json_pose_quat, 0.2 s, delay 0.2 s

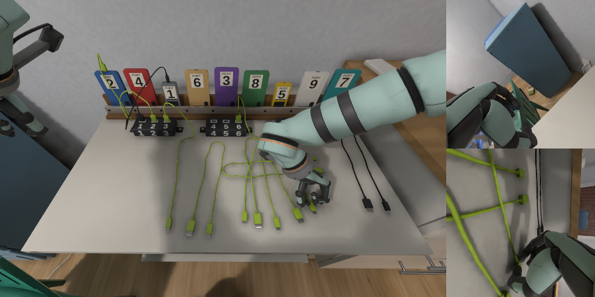R 410 -215 1, -57 -5 -82, 16 -99 -6, 2, tips 15 28 90, 16 49 91, 5 37 61. L 445 325 213, 0 -1 -100, 0 -100 1, 15, tips 14 -20 90, 14 -59 92, 5 -37 62. Base. Head 0 33. Camera 240 1 433, 63 0 -77, 0 -100 0
{"right": {"position": [0.410, -0.215, 0.001], "rotation": [0.003, -0.949, -0.085, 0.302], "gripper": 0.002, "thumb": [0.015, 0.028, 0.090], "index": [0.016, 0.049, 0.091], "middle": [0.005, 0.037, 0.061]}, "left": {"position": [0.445, 0.325, 0.213], "rotation": [0.004, 1.000, -0.002, -0.002], "gripper": 0.015, "thumb": [0.014, -0.020, 0.090], "index": [0.014, -0.059, 0.092], "middle": [0.005, -0.037, 0.062]}, "base": [0.000, 0.000, 0.000], "head": [-0.001, 0.575]}

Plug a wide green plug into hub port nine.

{"right": {"position": [0.414, -0.217, 0.024], "rotation": [-0.006, -0.949, -0.122, 0.292], "gripper": 0.000, "thumb": [0.015, 0.030, 0.089], "index": [0.016, 0.046, 0.090], "middle": [0.005, 0.037, 0.056]}, "left": {"thumb": [0.015, -0.021, 0.090], "index": [0.015, -0.059, 0.091]}}
